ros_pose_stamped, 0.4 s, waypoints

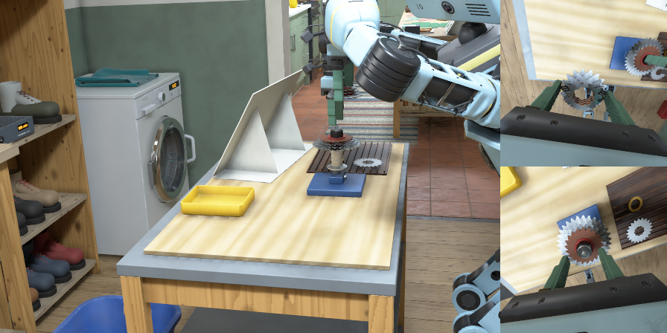R 473 -17 214, -1 0 -100, -16 -99 0, 54. L 423 196 331, -1 -1 -100, -14 -99 1, 80. Base. Camera 232 1712 640, 26 -92 -30, -96 -26 -5
right_pose: {position: {x: 0.4729, y: -0.0174, z: 0.2143}, orientation: {x: -0.997, y: 0.081, z: 0.003, w: 0.002}}
right_gripper: {position: 0.0542}
left_pose: {position: {x: 0.4234, y: 0.1963, z: 0.3306}, orientation: {x: 0.998, y: -0.070, z: -0.002, w: 0.003}}
left_gripper: {position: 0.0800}
base: {forward: 0.0000, left: 0.0000, turn_left: 0.000}

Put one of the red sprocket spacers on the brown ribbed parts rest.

right_pose: {position: {x: 0.4726, y: -0.0195, z: 0.1702}, orientation: {x: -0.997, y: 0.081, z: 0.007, w: 0.002}}
left_pose: {position: {x: 0.4234, y: 0.1959, z: 0.3314}, orientation: {x: 0.998, y: -0.070, z: -0.002, w: 0.003}}
left_gripper: {position: 0.0702}
base: {forward: 0.0000, left: 0.0001, turn_left: 0.000}
